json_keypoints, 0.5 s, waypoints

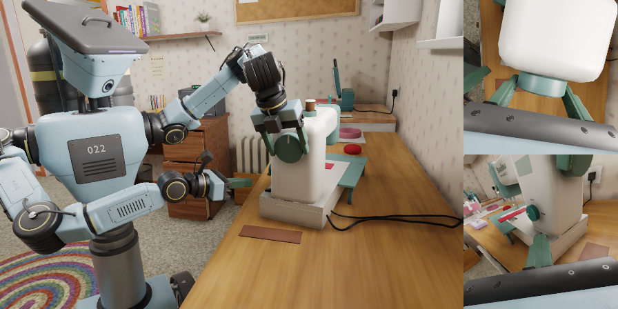R 329 365 877, 2 99 -16, 100 -2 0, 0. L 424 436 984, -8 38 -92, 80 58 17, 76. Camera 1044 12 1210, -88 38 -30, 41 91 -5
{"right": {"points": [326.4, 246.8, 895.7, 319.0, 365.5, 876.6, 339.0, 365.0, 876.5]}, "left": {"points": [433.2, 389.8, 1094.3, 462.2, 463.3, 992.1, 385.8, 408.2, 975.6]}}

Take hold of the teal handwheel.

{"right": {"points": [326.9, 246.1, 896.1, 319.3, 364.8, 877.1, 339.5, 364.3, 877.0]}, "left": {"points": [445.3, 370.8, 1095.7, 469.5, 439.2, 992.1, 405.6, 393.2, 977.7]}}
